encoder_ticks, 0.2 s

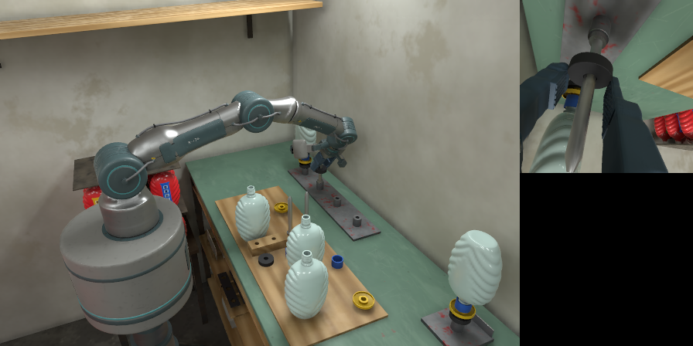R joints -5 72 46 38 73 -108, 742 205 116, -14 57 -81, -99 -16 7, 45. Torso joints 249. Base. Camera 66 -1010 867, 30 82 -49, 93 -37 -5
1993,2869,2573,2476,2873,818,45,249,0,0,2048

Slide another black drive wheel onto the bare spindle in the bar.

1996,2902,2555,2484,2860,804,36,249,0,0,2048
